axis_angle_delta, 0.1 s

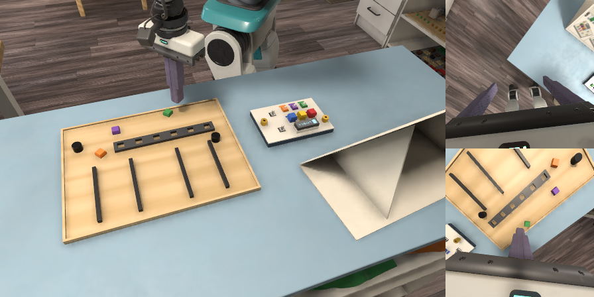R 20 -551 66, -1 0 -100, -99 11 1, 0. L 441 -1 234, 0 0 -100, 0 -100 0, 128. Base. Camera 342 -1037 552, -25 60 -76, 91 41 3

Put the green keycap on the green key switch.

right position: -0.3 -0.2 -0.1; rotation: 0.00 0.00 1.00 0.5; gripper: 2.8
left position: 0.0 0.0 0.0
base: 0.0 0.0 0.0
